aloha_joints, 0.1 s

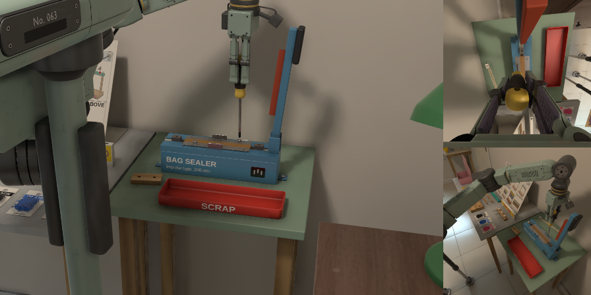R joints -24 106 76 74 78 106 33, 784 -154 249, 2 0 -100, -100 -4 -2, 30. Torso joints 613. Base. Camera -449 -498 642, 87 27 -41, 31 -95 3
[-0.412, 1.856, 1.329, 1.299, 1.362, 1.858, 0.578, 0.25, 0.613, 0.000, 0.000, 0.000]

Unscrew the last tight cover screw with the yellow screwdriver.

[-0.428, 1.873, 1.346, 1.316, 1.336, 1.834, 1.072, 0.00, 0.612, 0.000, 0.000, 0.000]
